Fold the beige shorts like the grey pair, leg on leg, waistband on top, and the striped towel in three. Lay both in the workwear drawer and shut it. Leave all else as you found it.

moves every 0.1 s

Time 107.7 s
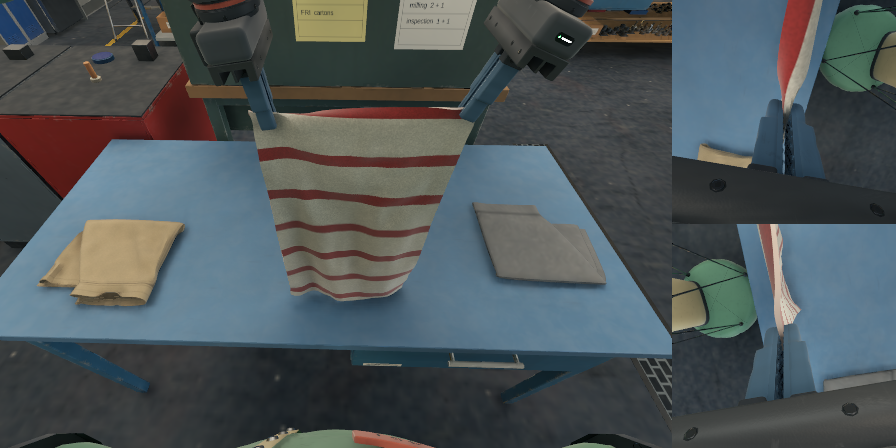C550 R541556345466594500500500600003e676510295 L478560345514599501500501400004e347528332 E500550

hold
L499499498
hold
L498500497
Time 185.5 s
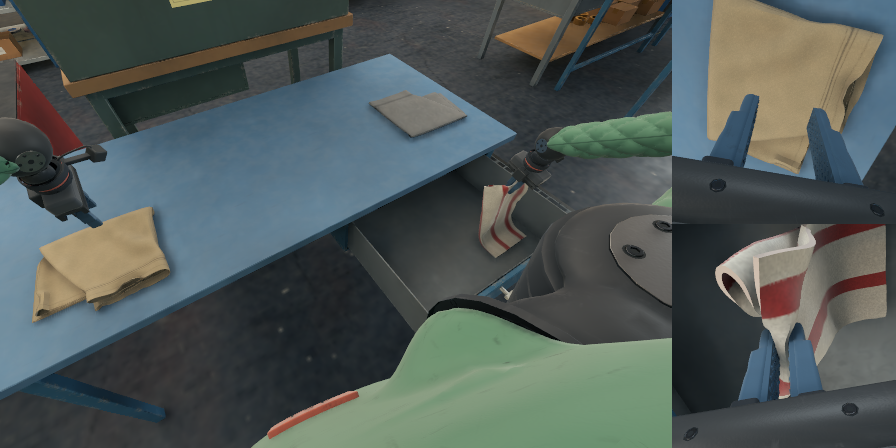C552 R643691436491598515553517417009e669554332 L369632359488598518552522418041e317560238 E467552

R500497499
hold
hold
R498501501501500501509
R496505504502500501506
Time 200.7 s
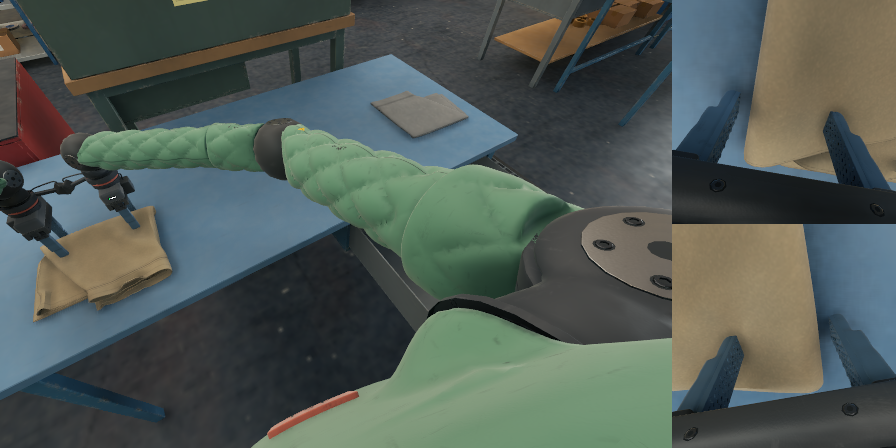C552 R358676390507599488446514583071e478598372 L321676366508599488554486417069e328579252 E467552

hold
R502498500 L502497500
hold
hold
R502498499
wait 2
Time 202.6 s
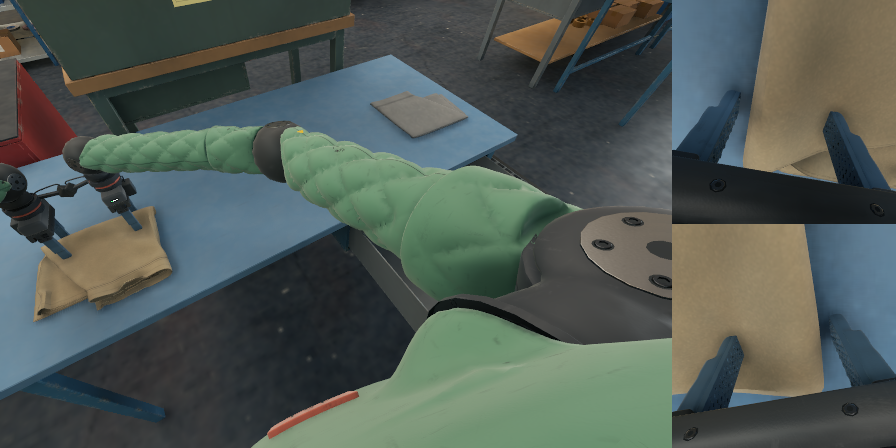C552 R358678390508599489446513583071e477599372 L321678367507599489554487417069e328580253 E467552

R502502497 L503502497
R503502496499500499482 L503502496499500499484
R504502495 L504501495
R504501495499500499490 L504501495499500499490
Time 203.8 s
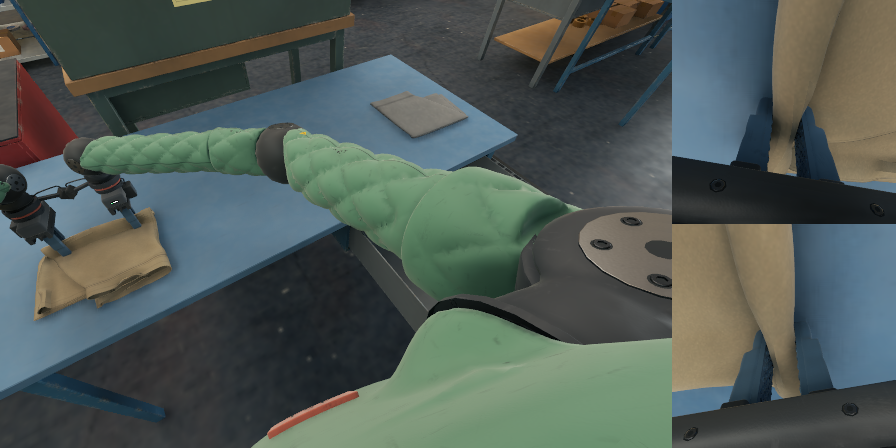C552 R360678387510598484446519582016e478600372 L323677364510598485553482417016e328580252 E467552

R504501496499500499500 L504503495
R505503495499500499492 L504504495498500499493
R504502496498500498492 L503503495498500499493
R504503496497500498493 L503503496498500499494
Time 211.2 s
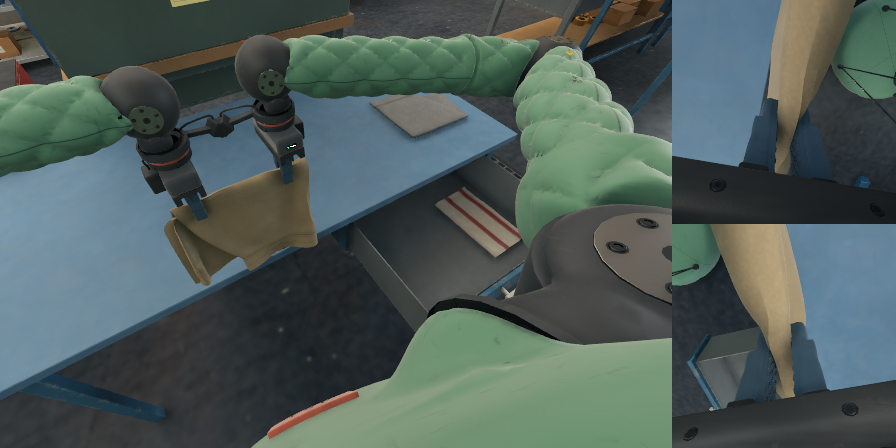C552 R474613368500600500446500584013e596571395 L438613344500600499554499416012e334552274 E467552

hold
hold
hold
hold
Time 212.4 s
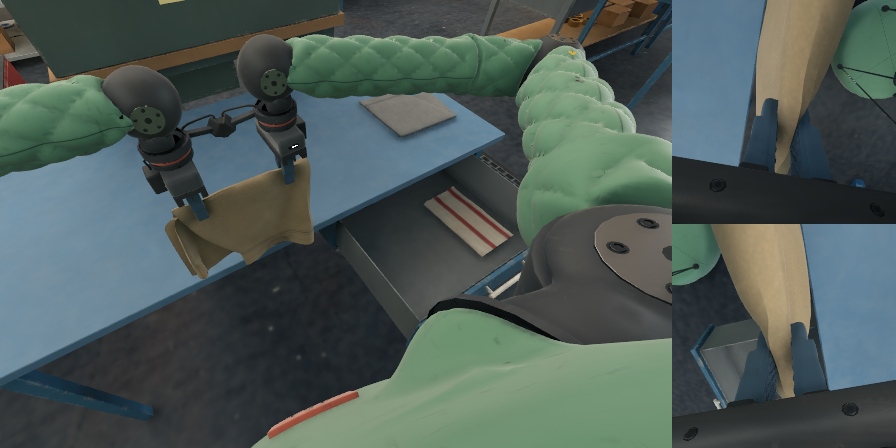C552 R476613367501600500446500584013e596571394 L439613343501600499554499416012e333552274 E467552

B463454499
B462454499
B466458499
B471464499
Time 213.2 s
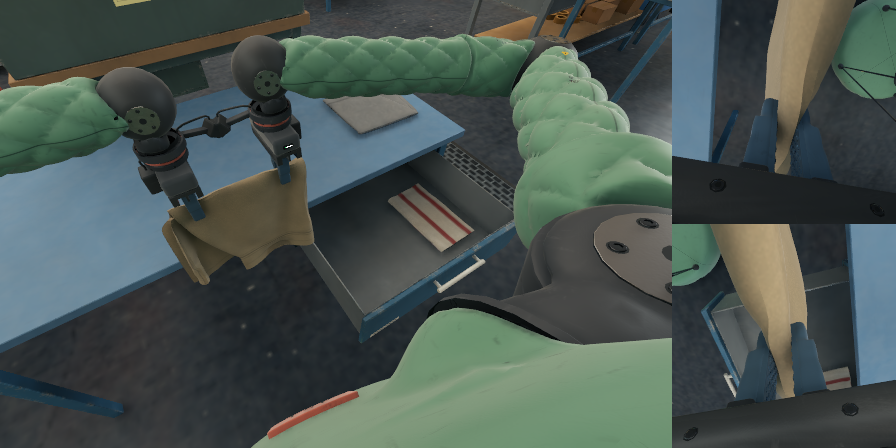C552 R473613368501600500446500584013e593571396 L436613344501600499554499416012e332553273 E467552

B499487500
B499480500
B498473500
B498466500
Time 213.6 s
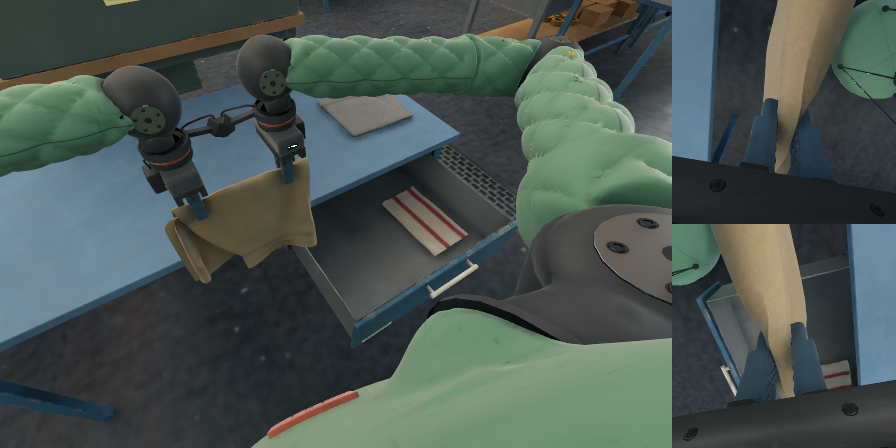C552 R475613368501600500446500584013e596571394 L439613344501600499554499416012e334552274 E467552

L503498499500500501500 B497461500
B496456500
B496452500
B496449499
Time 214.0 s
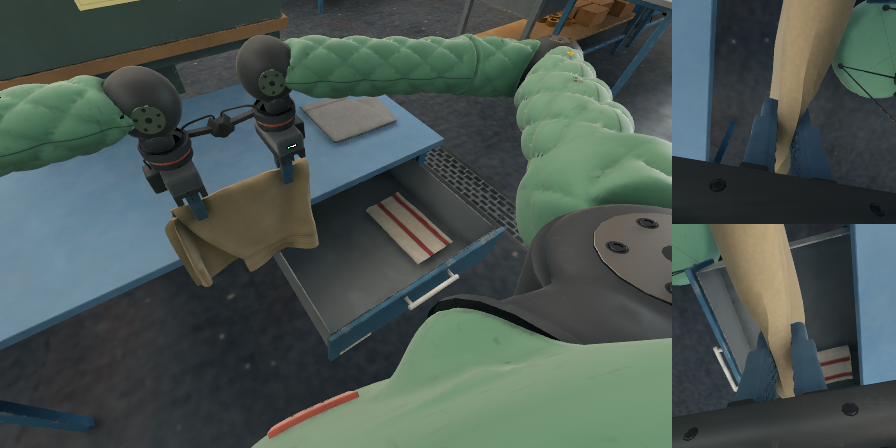C552 R475613368500600500446500584013e594571394 L438613344500600499554499416012e332552273 E467552

B496446499
B495443499
B495443499
B495445499
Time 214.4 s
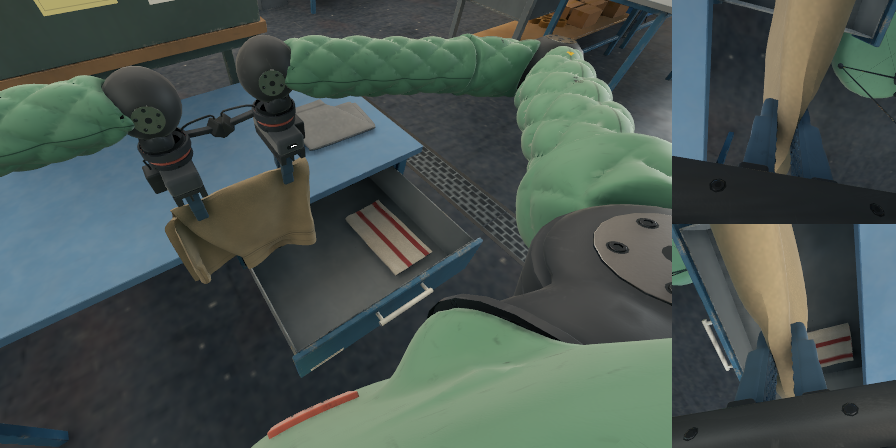C552 R475613368500600500446500584013e593571393 L438613344500600499554499416012e331552272 E467552

B496447499
B496448499
B496451499
B496456499
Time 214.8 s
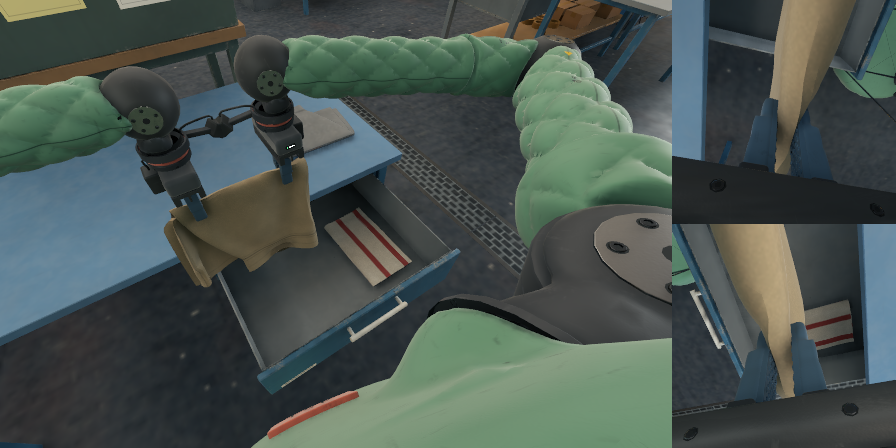C552 R474613367500600500446500584013e593571394 L437613344500600499554499416012e331552272 E467552

B496462499
B497466499
B498473500
B498480500
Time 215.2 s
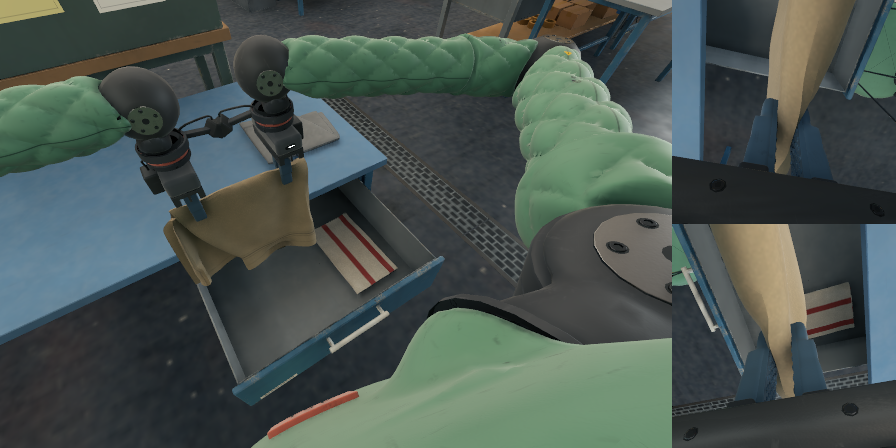C552 R474613367500600500446500584013e593571394 L437613343500600499554499416012e331552272 E467552

B499487500
B500494500
hold
hold
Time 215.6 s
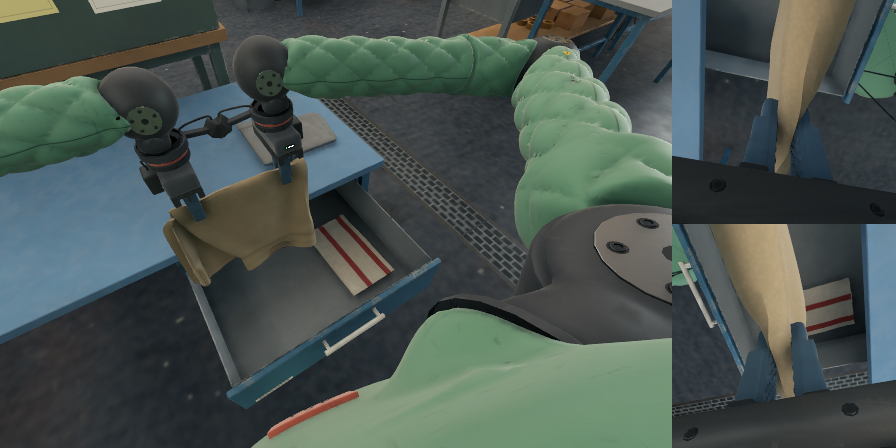C552 R474613367500600500446500584013e595571395 L437613344500600499554499416012e333552273 E467552

hold
hold
hold
hold
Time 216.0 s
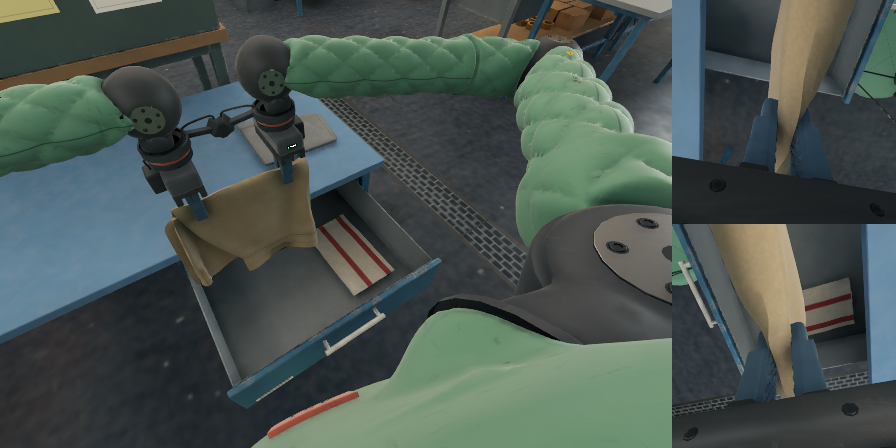C552 R474613368500600500446500584013e596571395 L438613344500600499554499416012e334552274 E467552

R499498498 E508502
E531508
E561516
E581521
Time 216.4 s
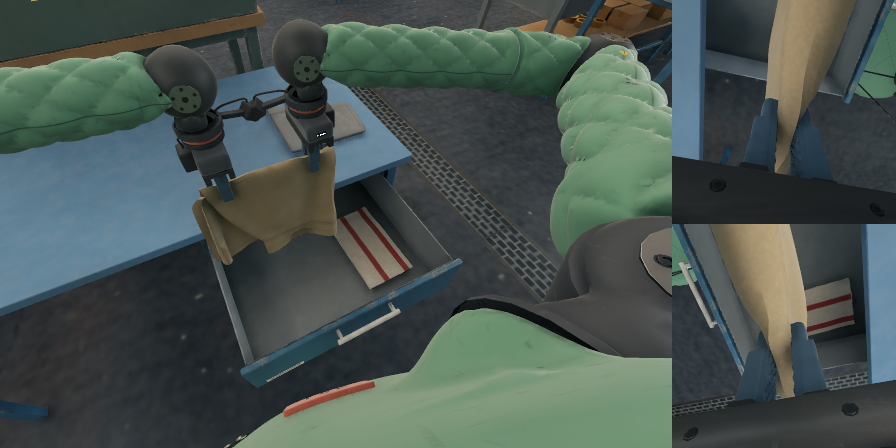C554 R494612370500600500459500591013e618570380 L454612352500600499541499409012e341552298 E475554

E582521
E559515
hold
hold
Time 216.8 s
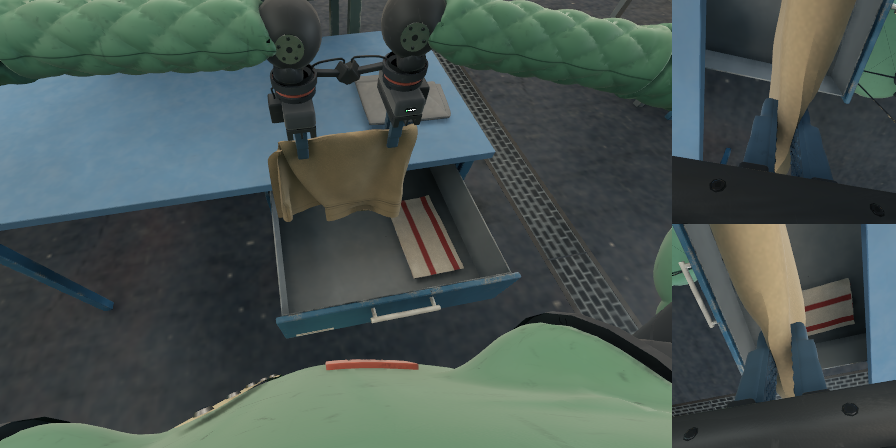C558 R527611369500600500483500598013e650569348 L485611361500600499518499402012e362551336 E490558

hold
hold
hold
hold
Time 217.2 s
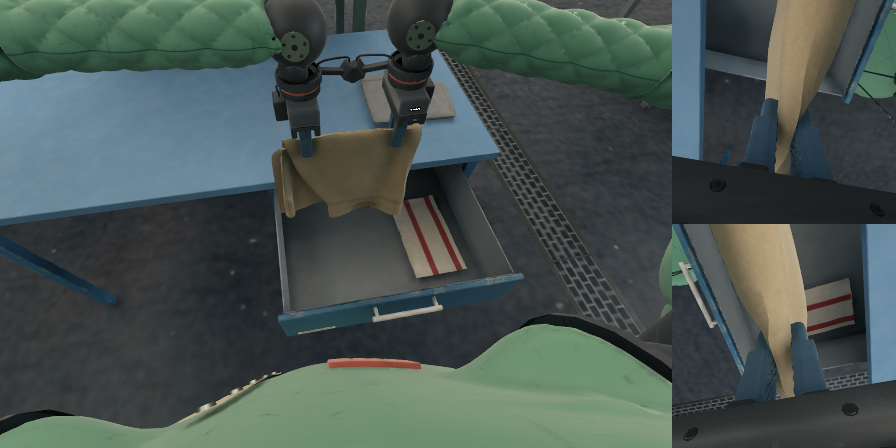C558 R528611369500600500484500599013e651569346 L486611361500600499517499401012e362551337 E490558

hold
hold
hold
hold
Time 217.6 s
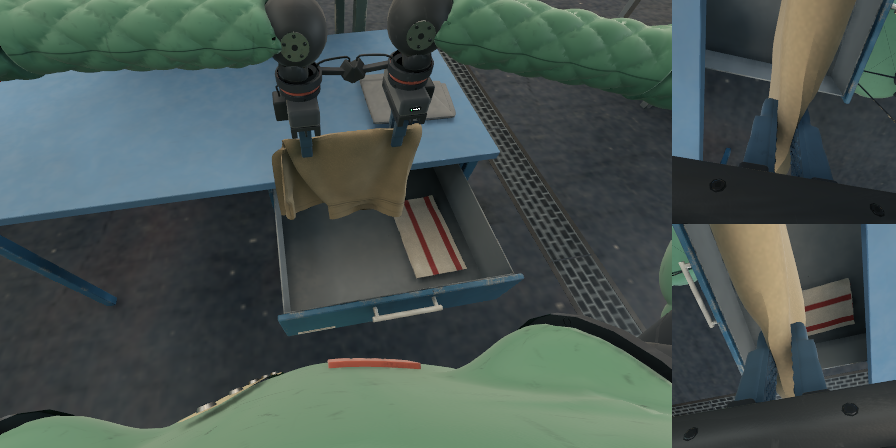C558 R528611369500600500484500599013e651569346 L486611361500600499517499401012e362551337 E490558

R499499498500500500508 L499499498500500500508
R501502496 L500503496
R502506494501500500505 L501507494501500500505
R503511491 L503512491
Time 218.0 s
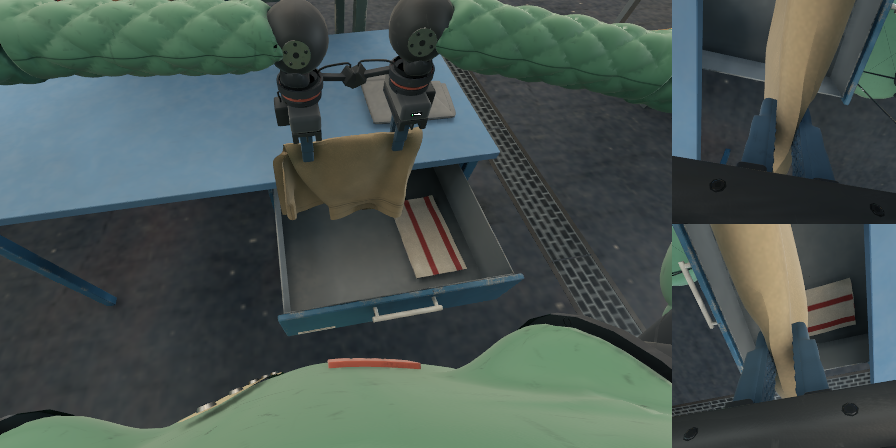C558 R529614367500600500484500599015e652570345 L486614360500600500517500401013e363552337 E490558

R505516488500500500490 L505515488500500500490
R505519486500500500493 L505519486500500500494
R505521485 L505521486
R505521485 L505522485
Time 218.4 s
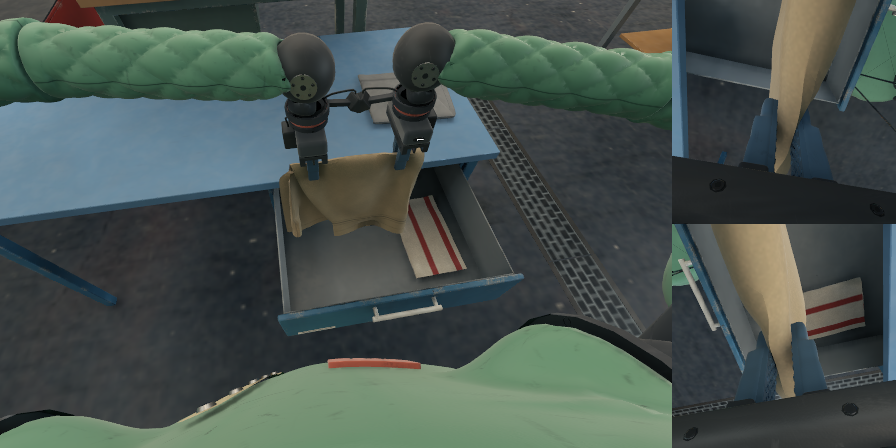C558 R531623362500600500484500599013e654574342 L489622355500600499517499401012e364557338 E490558

R506521485500499500493 L505522485
R505521485 L505521485
R504522485 L505522485e504514502
R504521485 L505522485501500499500
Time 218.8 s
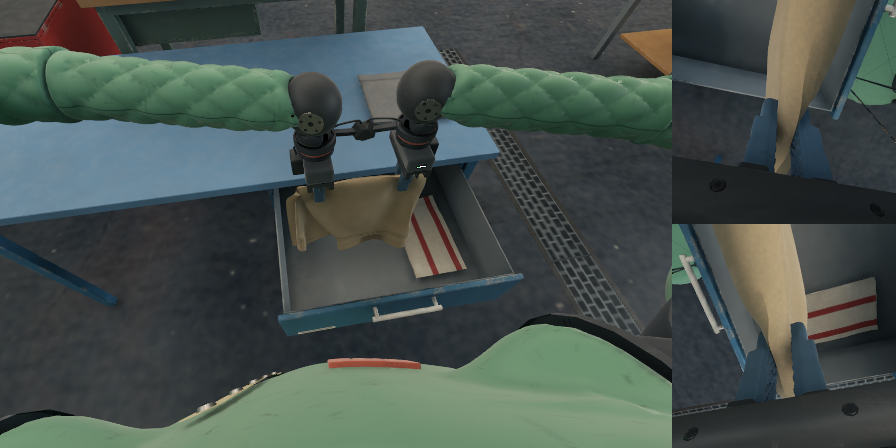C558 R534632356500600500483500598013e657577338 L491632349500600500517500401012e366564339 E490558

R504521485 L504521485
R504521485 L503521485
R504521484 L504522484
R504521484 L504522484
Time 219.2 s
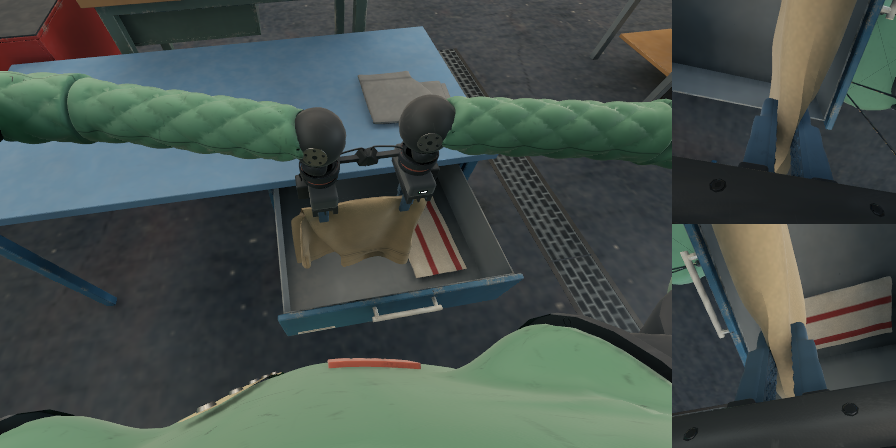C558 R536642351500600500483500599013e660581334 L493642343500600500517500401012e368570340 E490558

R504521484e503505494 L504521483
R504522483 L504521483
R503521484501500500500 L503522484
R503522484 L502522485
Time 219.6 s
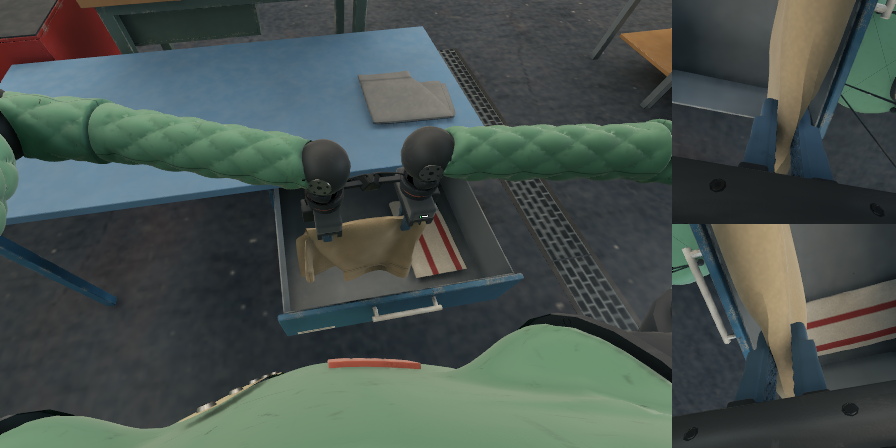C558 R538652344500600500483500599013e661584331 L495652337500600500517500401012e370578340 E490558

R503522485 L502522486e506515499
R502522487 L502523487e506515499
R502523489 L502523489e506514499
R501524490 L501524490
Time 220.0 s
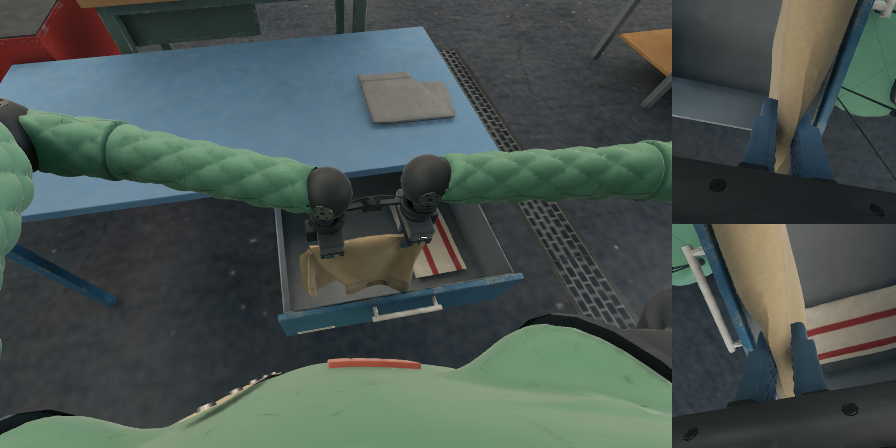C558 R539662339500600500483500599013e662588328 L496662332500600500517500401012e372584339 E490558

R501524492 L501524491
R501525492 L500526491
R500526493 L500526492
R500526494 L500526495
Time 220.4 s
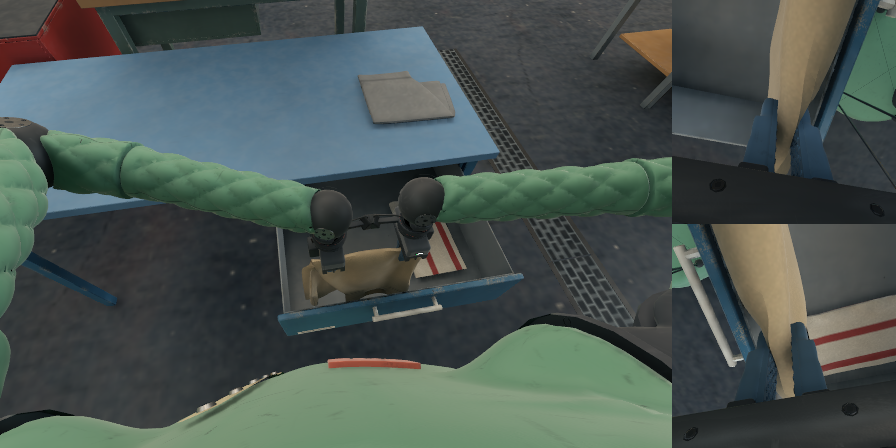C558 R539674337500600500483500598013e662593326 L497674329500600500517500401012e374592338 E490558

R500524497 L499524497
R499523502 L498523503
R497522509 L497523509
R497521515 L497521514
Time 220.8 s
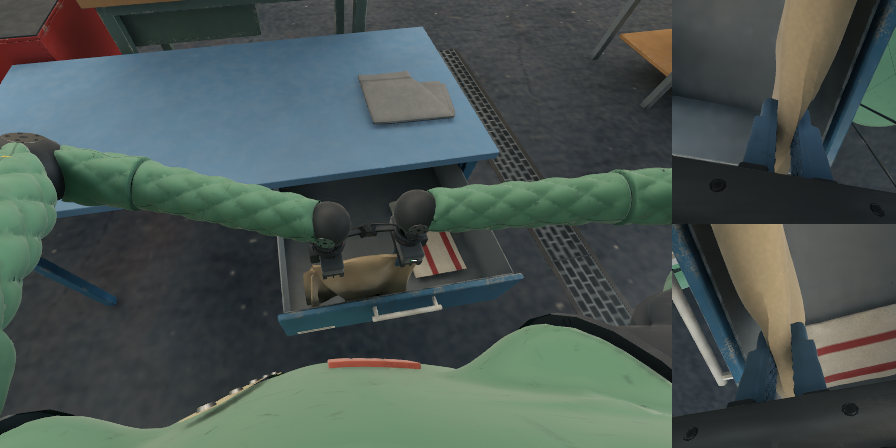C558 R539685339500600500483500598013e660598326 L496685332500600500517500401012e374598336 E490558

R496519518 L496519518e502502500
R496516519501500500500 L496517519501500500500
R496516520502500500500 L496516520502500501500
R496515521e491505509 L496515520
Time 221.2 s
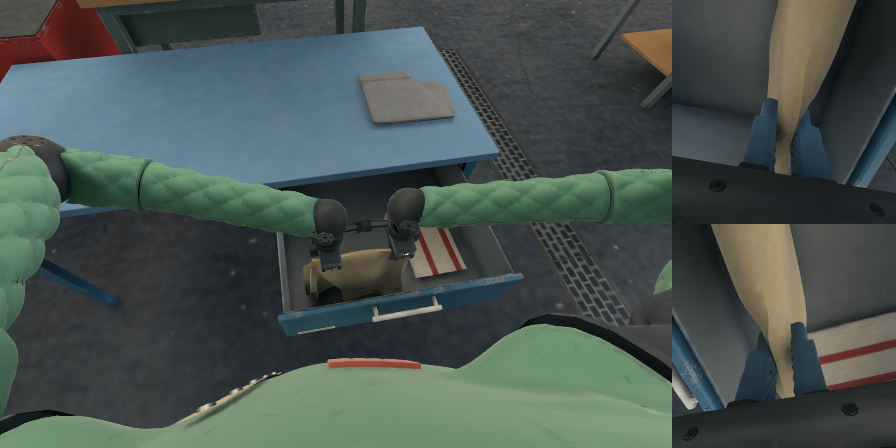C558 R537693347500600501483499599013e657601328 L495693340500600501517501401012e375599335 E490558

R496514521502500500500e490504510 L495514521502500500500
R496511521502500500500 L495512521502500500500
R496509519502500500500 L496510519502500500500
R497507516 L497507516
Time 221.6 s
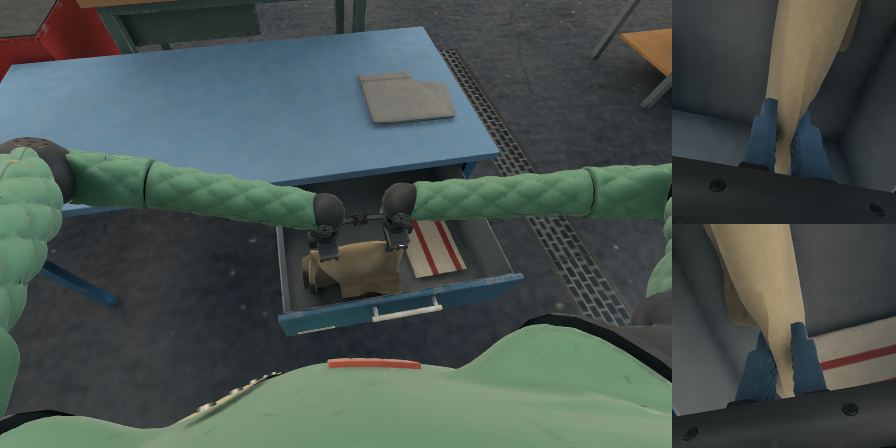C558 R536698356500600503483497598013e653603331 L493698349500600503517503402012e376600335 E490558

R497504512 L497504512
R498501506 L498501507501500500500
hold
hold
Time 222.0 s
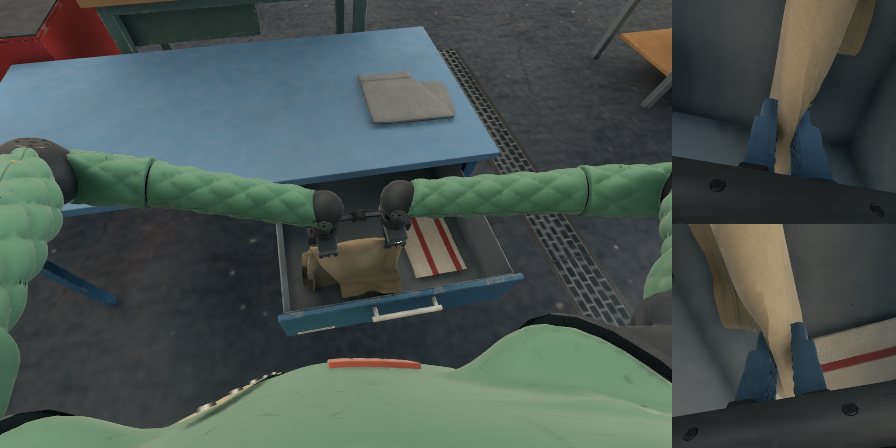C558 R536699359500600503483497598013e652603332 L493699351500600503517503402012e376600335 E490558

R500498499501500500500
hold
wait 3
R499499499 L499499499
R498499499
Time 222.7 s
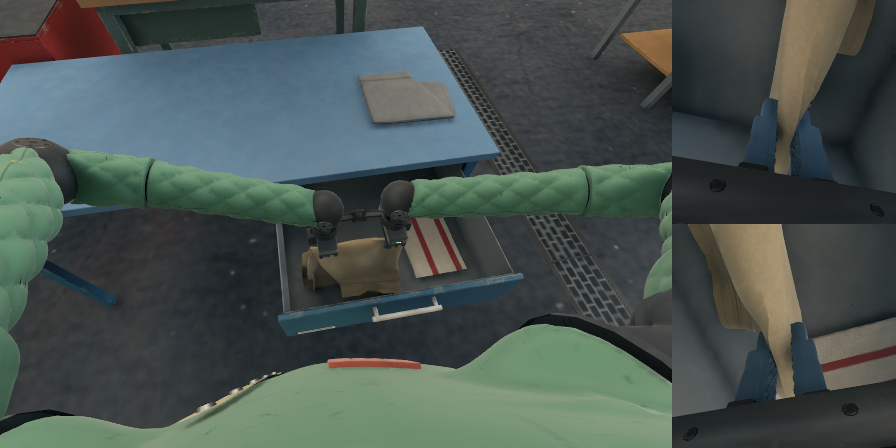C558 R536699359500600504483496598013e652604332 L493699351500600503517503402012e376600335 E490558

L498499499
hold
hold
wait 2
R500499500500500500508 L500499499501500500508
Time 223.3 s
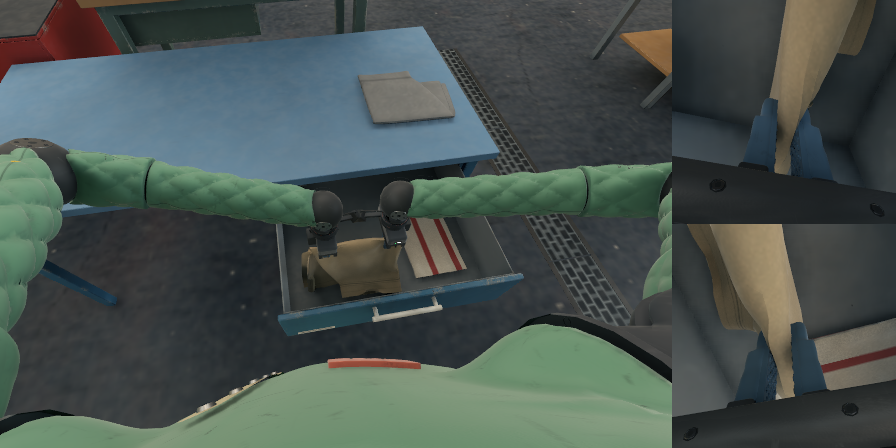C558 R535699359500600504483497598013e652604332 L492699351500600503517503402012e376600335 E490558

R499500502 L499501502
R499502505501500500504 L498503505501500500505
R498505509 L498505509
R498508511501500501490 L498508511501500500490
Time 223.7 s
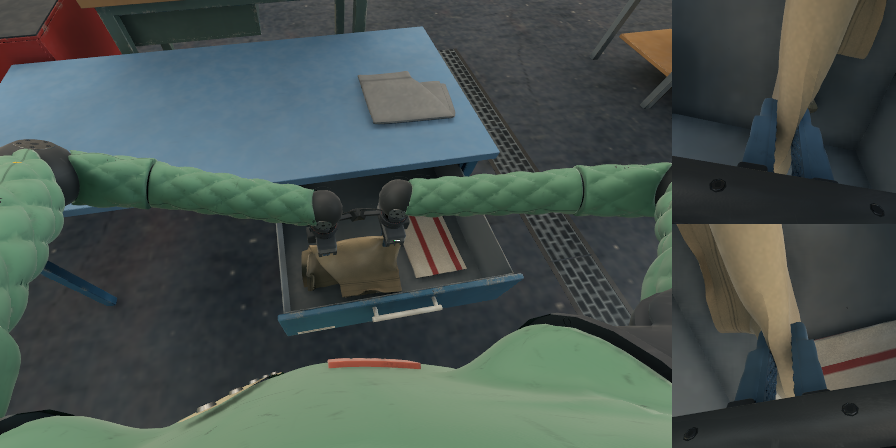C558 R535701362499600504483496598013e651604332 L492702355500600504517504402012e376601335 E490558

R498510513 L498510513501500500494
R498511514502500500500 L497510514502500501500e507502503
R497511515502500500500 L497510514e507501504
R497511514 L497511514e507504502
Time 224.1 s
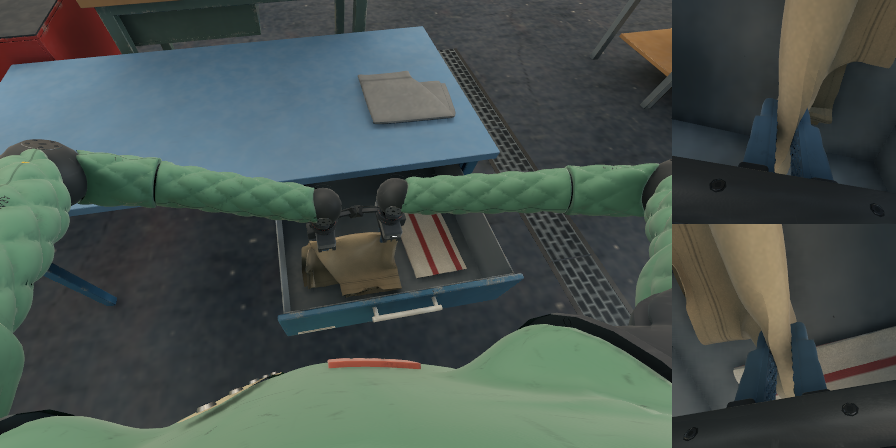C558 R534707368499600505483495598013e648606334 L491707360499600506517506402012e378601336 E490558

R497512514502500500500 L497513513501500500500e507506501
R497512513 L497513513502500500500
R498513513502500501500 L498513513
R498512513502500501500 L498512513502500500500
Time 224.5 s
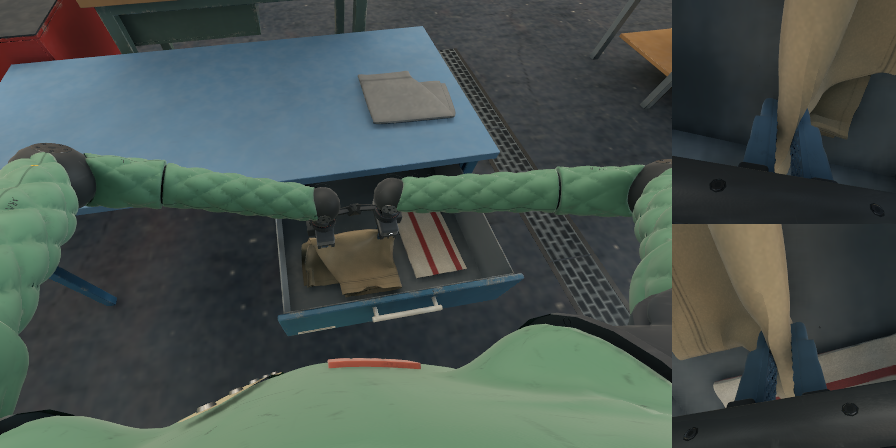C558 R533713374498600507483493598013e645609335 L490713366499600507517507402012e380603336 E490558

R497512512 L497513512503500500500
R497513512502500500500 L497514511503500500500
R497514511503500500500e489506506 L498514512503500500500
R498515511503500500500 L498514512
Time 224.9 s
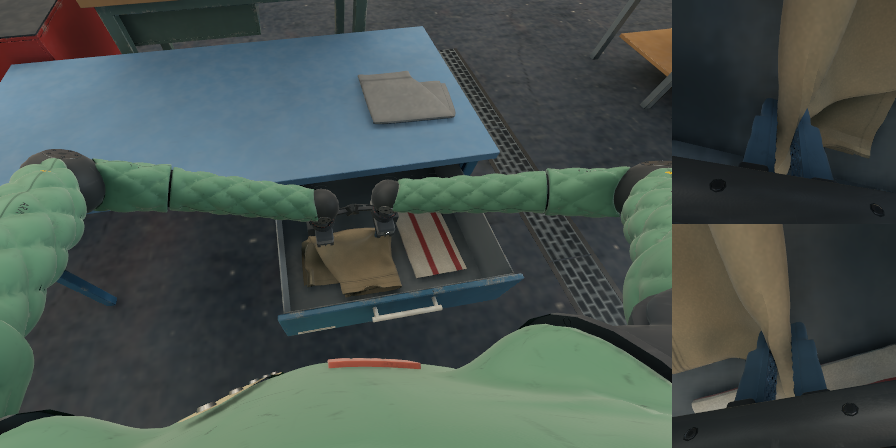C558 R532719379498600510483490598013e642612336 L490719372498599510517510402012e382607335 E490558

R498514512503500501500 L497515512503500501500
R498515511 L497515511
R498514509502500500500 L498514509503500500500
R498512508502500500500 L498512508e509506501
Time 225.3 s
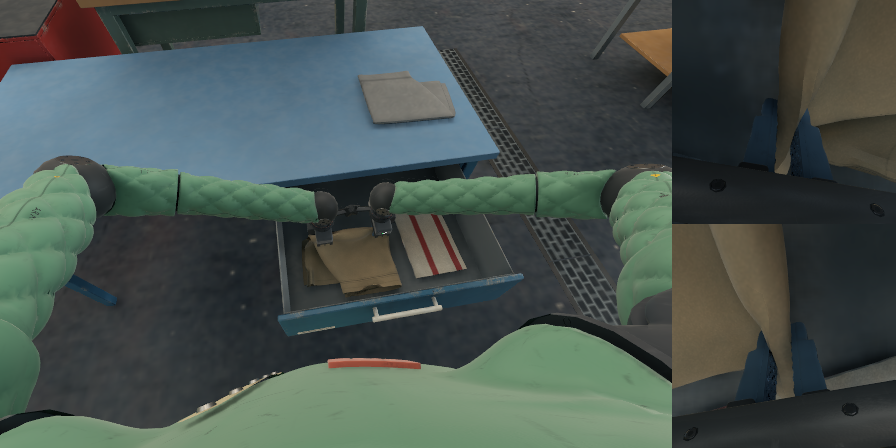C558 R531726384497599512483488598013e639615337 L489727376498599513517513402012e385610335 E490558

R498509506502500500500 L498509506502500500500
R499506504502500500500 L498506505
R499503502 L499504501
L499500500501500500500
